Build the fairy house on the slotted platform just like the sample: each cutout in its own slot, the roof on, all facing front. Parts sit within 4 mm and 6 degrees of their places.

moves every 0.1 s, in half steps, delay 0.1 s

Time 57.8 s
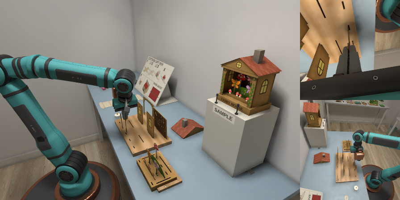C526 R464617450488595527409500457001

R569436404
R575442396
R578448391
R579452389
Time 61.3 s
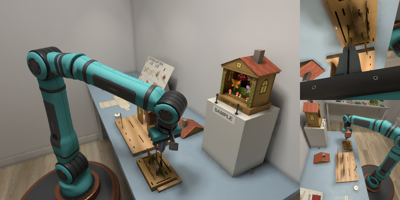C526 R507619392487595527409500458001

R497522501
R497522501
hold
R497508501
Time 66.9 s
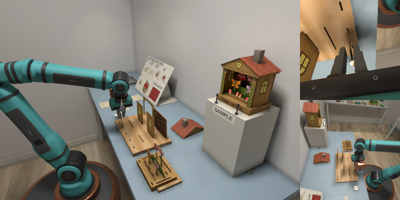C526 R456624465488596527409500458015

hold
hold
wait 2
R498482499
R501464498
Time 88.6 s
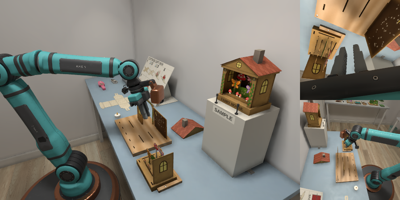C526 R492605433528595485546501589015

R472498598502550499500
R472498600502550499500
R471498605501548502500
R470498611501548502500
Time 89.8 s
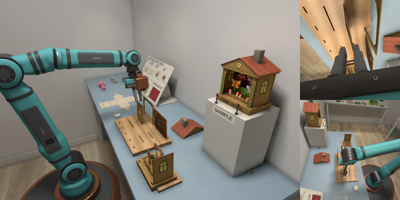C526 R480607479514595471590500543015

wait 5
R501498498
hold
hold
hold
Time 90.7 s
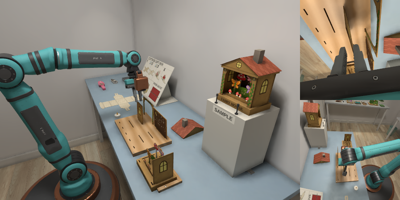C526 R480608479513595472591500542015

hold
R498514499
R498528499
R498540499
R498540499
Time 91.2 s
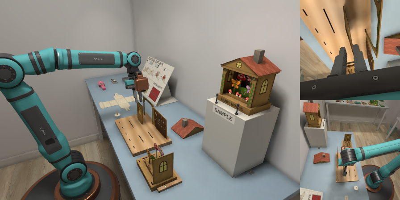C526 R480610479513595472591500542015

R496530498
hold
hold
R498500499500500500485
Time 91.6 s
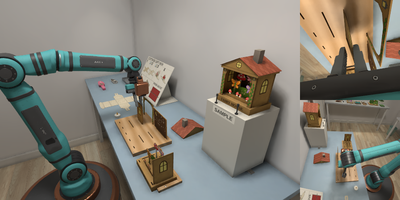C526 R480615479513595472591500542015

hold
hold
hold
hold
hold
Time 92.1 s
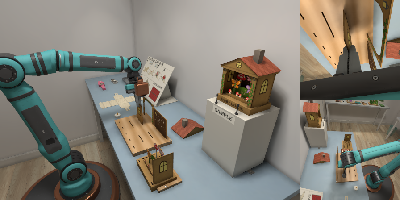C526 R480615479513595472591500542001

R498482499
R500466496
R501456478500492500500
R504456458500482500500
R508466437500470500500
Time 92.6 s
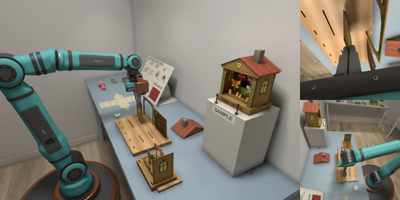C526 R480612479513595472590500543001

R507476428500460500500
R507484426498454499500
R506490428498452499500
R508492429500452497500
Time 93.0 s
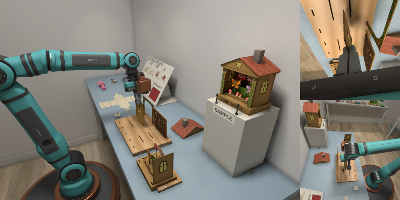C526 R482607468518595475580500559001

R509492431500452497500
R509492431500450497500
R509494433499450499500
R510494431499450498500
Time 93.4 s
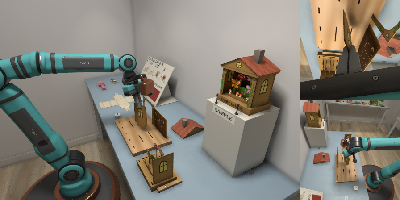C526 R483607458524595480564500577001

R510494433499452498500
R510494432499452498500
R508496434500452500500
R510496433500450500500
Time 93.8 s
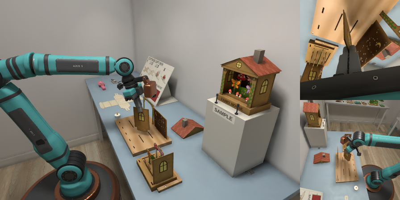C526 R485606448529595487541500591001

R510496434499450498500
R510496432500450498500
R510496431498450498500
R511496428498452500500
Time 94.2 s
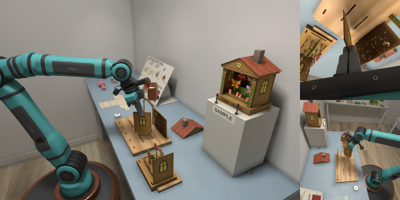C526 R487606436531595497511499599001

R511496424498452500500
R513498418500452500500
R515500413500452500500
R518502406500454500500
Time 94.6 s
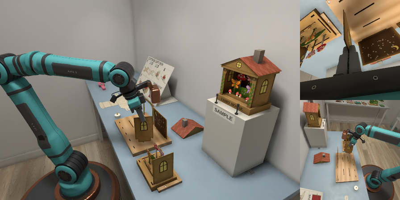C526 R489605426531595504487500599001

R519508402500460500500
R517516419500472500500
R511524442498482499500
R504520469
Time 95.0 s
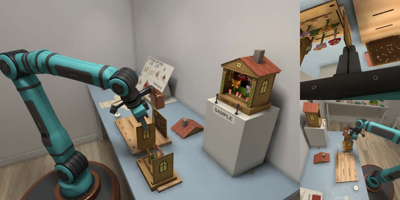C526 R492607409529595513461499592001

hold
hold
hold
hold
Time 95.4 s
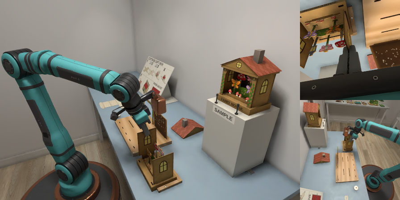C526 R493609405529595513458500591001

R497500501
hold
R497502501
R498504499
R498508499
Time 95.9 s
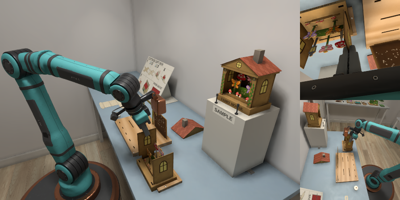C526 R493610405529595513458500591001

R498510499
R497514501
R497516501
R498522499
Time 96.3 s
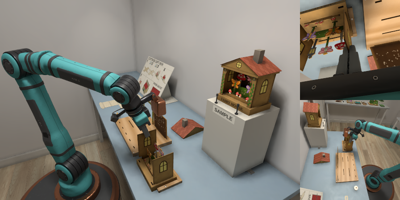C526 R493612405529595513458500591001

R499520497502500501500
R499514497
hold
hold
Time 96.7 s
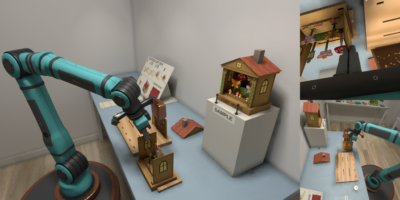C526 R493615405528595514458499591001

hold
R498500499500500500514
hold
hold
hold
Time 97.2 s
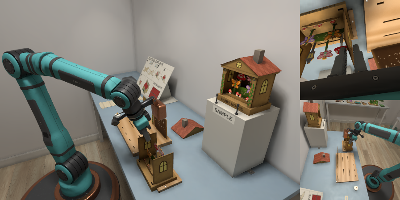C526 R493616405528595514458499591015

hold
hold
R498478499
R499460502500498500500
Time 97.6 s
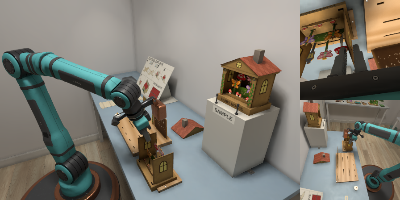C526 R493616405528595514458499591015

R504446515500488500500
R509446533500476500500
R515460547500464500500
R517474554501456498500
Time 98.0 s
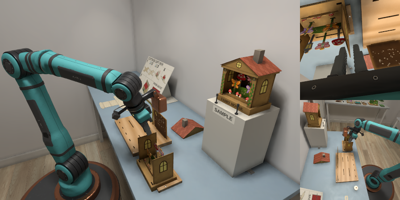C526 R494608408527595516451499587015

R518486555501452498500
R517492553501450498500
R514496550501450498500
R515496546500450500500
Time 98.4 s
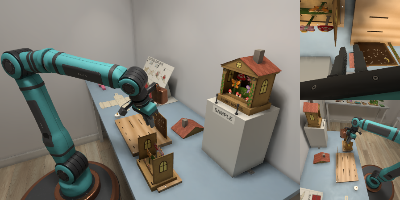C526 R497606417522595522430500571015

R514496544500450500500
R513498544500448500500
R513498542502448499500
R511496542502448499500
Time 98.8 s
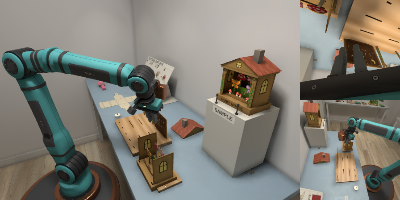C526 R500606423516595527414500552015

R513496543502450499500
R511498543503450501500
R512498542502450499500
R514496544502450499500
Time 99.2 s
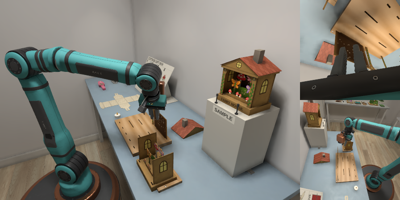C526 R502606431507595531402500522015

R514496544500450500500
R513496547500450500500
R514496547500448500500
R515498552502450500500
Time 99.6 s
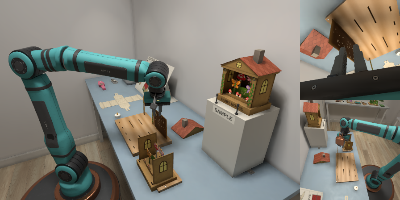C526 R505605438498595532400500494015

R517500554502452500500
R517504556502454500500
R515510549502462500500
R509516538500472500500
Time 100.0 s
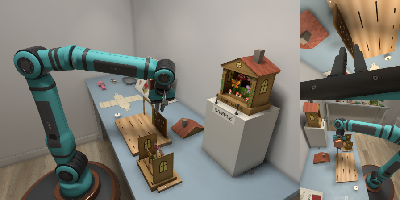C526 R508606447489595531406500467015

R504512523500484500500
R502506512
hold
hold
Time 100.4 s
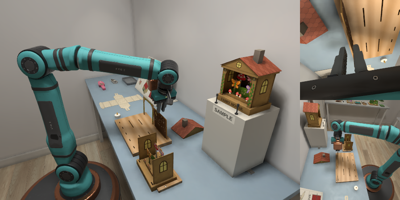C526 R509608450486595529409500458015

hold
hold
hold
hold
R496498500
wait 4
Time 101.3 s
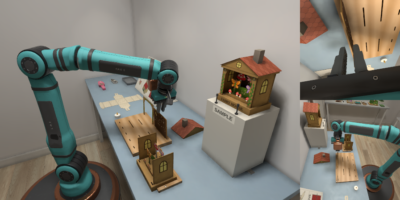C526 R509608451486595530409500458015

R497512501
R497526501
R497538503
R497538503
R497526503
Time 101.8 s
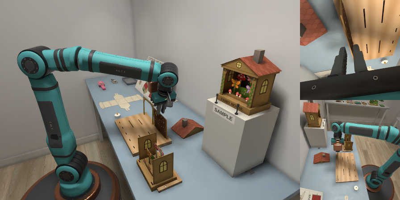C526 R509611451486595530409500458015

R497514501
hold
R498500499500500500485
hold
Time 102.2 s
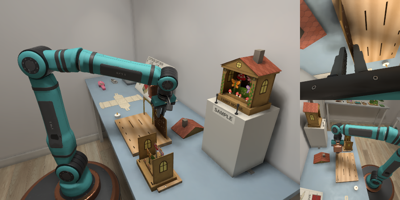C526 R509615451486595530409500458015

hold
hold
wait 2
R497482501
R499468497
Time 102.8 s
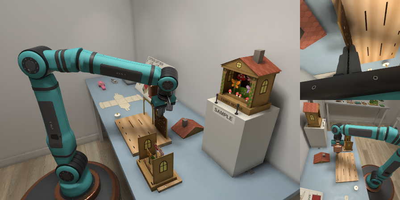C526 R509615451486595530409500458001

R499456482
R502456461
R510462430
R518470403
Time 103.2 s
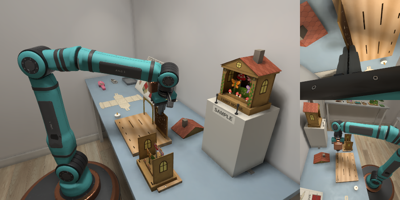C526 R509609447486595530409500458001

R519480383
R515484372
R507490369
R504490367
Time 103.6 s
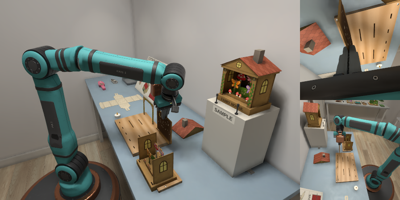C526 R513606429486594530409500458001

R501494368
R501496368
R491500375
R486506388
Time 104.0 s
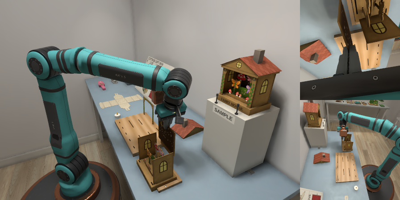C526 R513605410486594530409500458001

R483516417
R486524449
R489520475
R493512490
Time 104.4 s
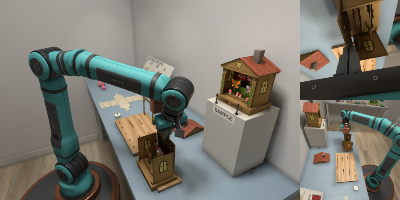C526 R511608395486594530409500458001

hold
hold
R497498501
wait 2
R497500501
R497502501
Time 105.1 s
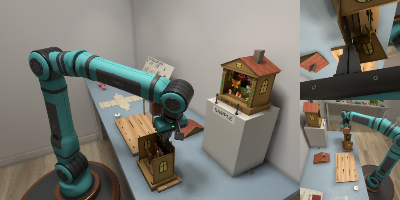C526 R511609394486595530409500458001

R497504501
R497506501
R497508501
R497510501
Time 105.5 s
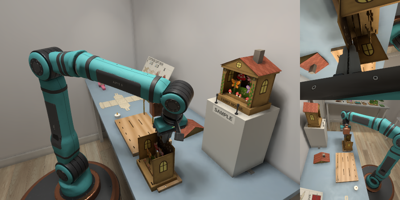C526 R511610394486595530409500458001

R497514501
R497518501
R497520501501500498500
R496518498
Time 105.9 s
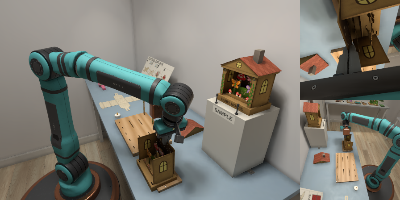C526 R511613394486595530409500458001

hold
hold
R497500501
hold
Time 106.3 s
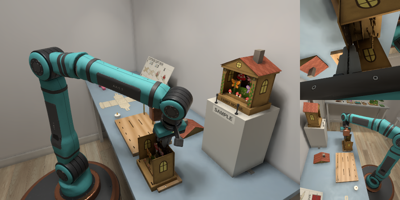C526 R511615394487594530409501458001

hold
R497498501500500500514
hold
hold
hold
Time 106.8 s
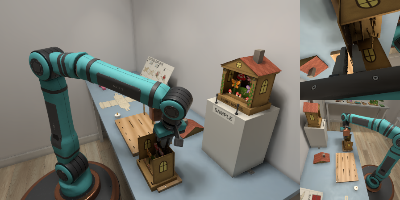C526 R511615394487595530409501458015

hold
hold
R497478501
R495460506
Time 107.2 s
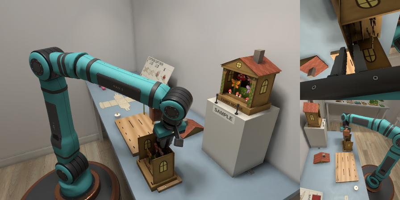C526 R511615394487594530409501458015

R491446533
R484448568
R476460604
R470474627
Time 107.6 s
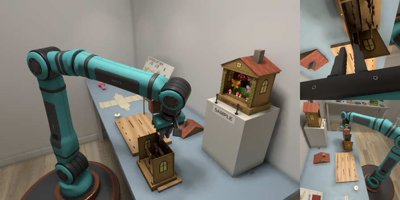C526 R510608400487595530409501458015

R469486640500500500500
R469492644
R468494646
R468496646
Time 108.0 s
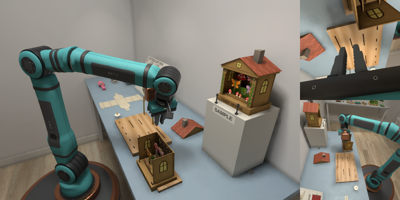C526 R505606422487595529409500458015

R468494646
R468496646
R468496646
R468496646
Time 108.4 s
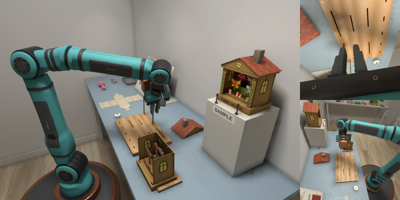C526 R501605443487595529409500458015

R465496647
R468498646500500500500
R470500642
R472504632
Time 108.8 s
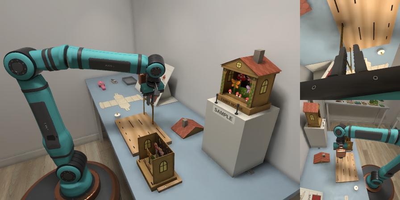C526 R496605469487595528409500458015

R476510605
R482516578
R488512545
hold
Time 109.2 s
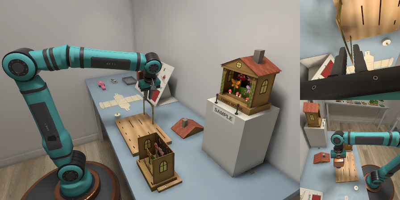C526 R492607485487595528409500458015

R497500507
hold
hold
R498512499
R498526499
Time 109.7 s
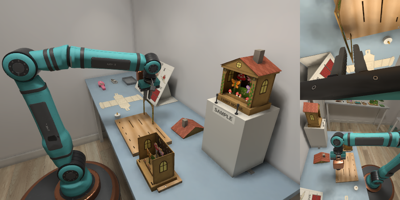C526 R492608487487595529409500458015

R500538500
R500538500
R498528499
R498514499
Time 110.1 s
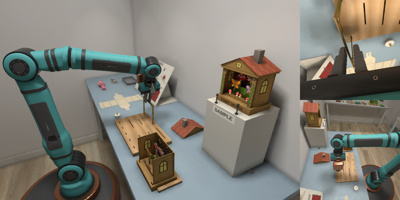C526 R492613487486595529409500458015

hold
R498500499500500500485
hold
hold
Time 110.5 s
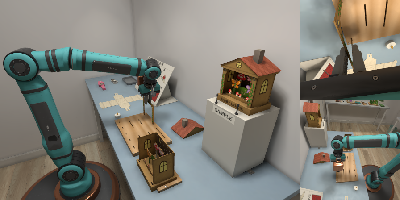C526 R492615487487595529409500458001

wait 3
R498482499
R498464499
R497442488
R495426473
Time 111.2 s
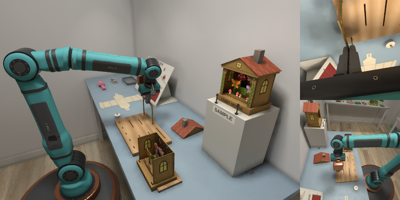C526 R492613487486595529409500458001

R491418443
R488416417
R485422394
R484428382
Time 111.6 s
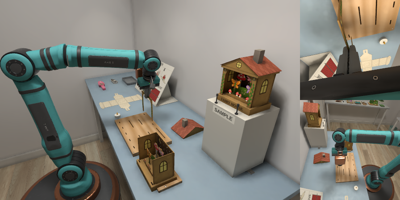C526 R491601480487595529409500458001

R485436374
R487442371
R490446368
R493450367
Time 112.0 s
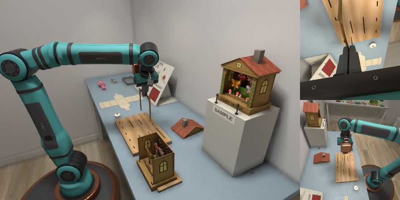C526 R489590461487595530409500458001

R494450365
R495454363
R495456363
R495458361
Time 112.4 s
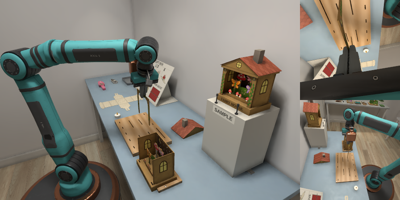C526 R488582439487595530409500458001

R495462361
R494466359
R494474359
R494480359
